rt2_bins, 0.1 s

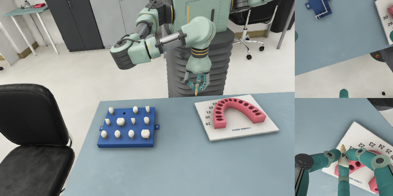R 411 -108 151, 0 0 -100, -2 100 0, 10, tips 0 -14 146, 11 6 146, -11 6 146. L 576 324 290, 0 0 -100, 0 -100 0, 142, tips 0 82 147, 71 -41 147, -71 -41 147. Base. Camera 987 -313 628, -76 -1 -65, 9 99 -13

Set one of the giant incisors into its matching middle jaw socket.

0 130 147 128 128 128 131 255 128 128 128 128 128 128 128 128 128 128 128 128 128 128 128 0 128 128 128 128 128 128 128 128 128 128 128 128
